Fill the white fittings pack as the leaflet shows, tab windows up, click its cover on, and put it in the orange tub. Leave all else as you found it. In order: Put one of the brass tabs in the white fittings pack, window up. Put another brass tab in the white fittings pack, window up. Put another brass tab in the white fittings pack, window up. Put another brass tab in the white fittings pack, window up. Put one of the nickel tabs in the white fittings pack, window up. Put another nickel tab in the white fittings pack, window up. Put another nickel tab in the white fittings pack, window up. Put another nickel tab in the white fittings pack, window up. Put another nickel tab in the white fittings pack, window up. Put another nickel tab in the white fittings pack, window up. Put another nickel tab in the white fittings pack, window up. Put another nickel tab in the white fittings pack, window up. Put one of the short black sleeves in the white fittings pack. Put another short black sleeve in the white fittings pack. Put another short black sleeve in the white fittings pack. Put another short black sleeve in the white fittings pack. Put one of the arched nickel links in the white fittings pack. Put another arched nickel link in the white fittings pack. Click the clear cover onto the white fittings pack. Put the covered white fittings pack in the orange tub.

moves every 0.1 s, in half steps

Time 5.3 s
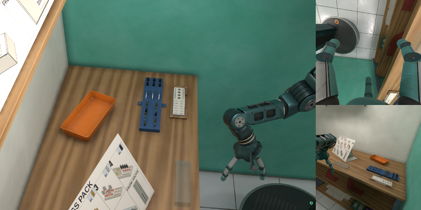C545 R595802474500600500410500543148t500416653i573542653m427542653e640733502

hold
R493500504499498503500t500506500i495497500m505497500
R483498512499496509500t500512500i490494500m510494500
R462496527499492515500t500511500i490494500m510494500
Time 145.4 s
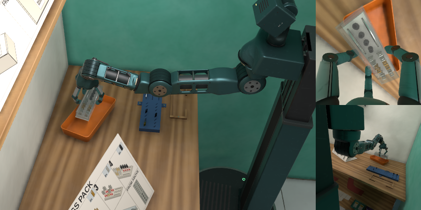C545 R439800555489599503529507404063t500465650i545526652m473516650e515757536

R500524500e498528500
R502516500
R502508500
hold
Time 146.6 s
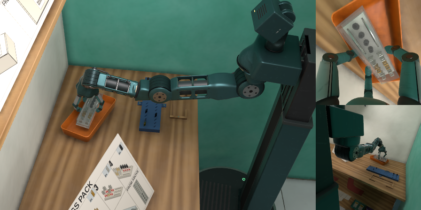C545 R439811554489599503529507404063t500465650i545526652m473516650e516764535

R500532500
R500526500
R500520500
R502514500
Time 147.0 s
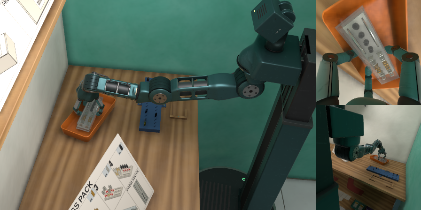C545 R438817554489599503529507404063t500465650i545526652m473516650e516766535

R502508500
R500502500
hold
R500500500
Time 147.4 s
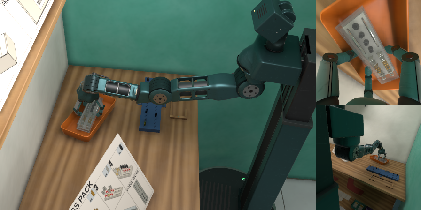C545 R439818554489599503529507404063t500465650i545526652m473516650e516766535

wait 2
Rt500502500i477487496m503498499
R502502500t500494501i486492498m495503501
R502504500t500486502i496498500m486508503
R504506500t500484502i500500501m483510503
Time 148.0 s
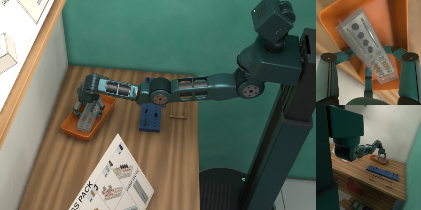C545 R439818554489599503529507405074t500456652i544526652m465520652e516767535

Rt500486501m484509501
R502502500t500491500i501501500m489507500
Rt500498500m497502500
Rt500501500m501500500
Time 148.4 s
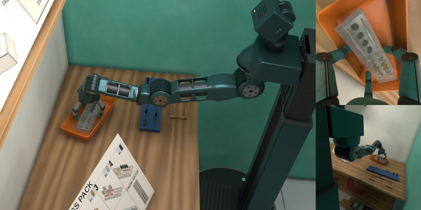C545 R439819554489599503529507404091t500446652i545526652m453527653e517769535

R500492500t500503500
R500484500m502499500
R500476500
R500472500
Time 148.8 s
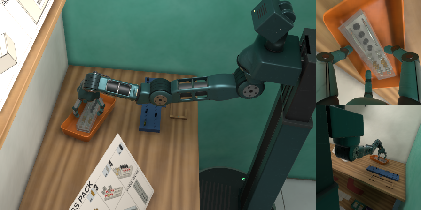C545 R439815554489599503529507404088t500448652i545526652m455526653e516768535

R500468500
R502462500500498500500t500497500i503501500m498501500
R512452497500492500500t500491500i507504500m493504500
R526446497500486500500t500486500i512507500m488507500
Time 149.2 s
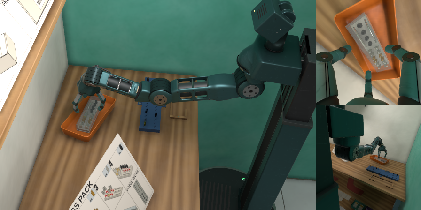C545 R441807554488599503532507406097t500442653i549528652m451528653e516768535

R548446496500484498500t500483500i515509500m485509500
R566450495500482498500t500487500i512507500m488507500
R578452492500482498500
R584452490500480498500
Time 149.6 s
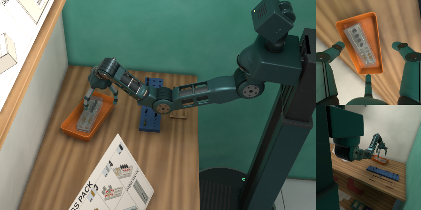C545 R454796552488599502544507410128t500427653i562536653m438536653e520780536

R574458490500480498500
R556470493500480498500
R532482498500486498500
R512492499
